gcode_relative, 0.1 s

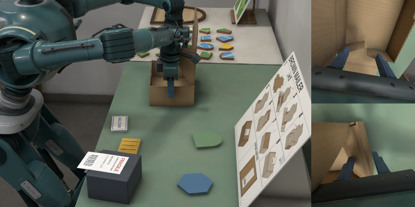R 465 22 61, 0 16 -99, 5 -99 -16, 49. L 464 229 82, 2 0 -100, -100 -1 -2, 68. Base. Camera 564 -1488 814, -9 88 -47, 100 9 -1

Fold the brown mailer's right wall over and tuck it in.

T1 G91 G1 X0.2 Y-1.8 Z-4.0 A-4.3 B-0.2 C0.0 S38.3
T2 G91 G1 X0.0 Y0.0 Z0.0 A0.0 B0.0 C0.0 S68.9
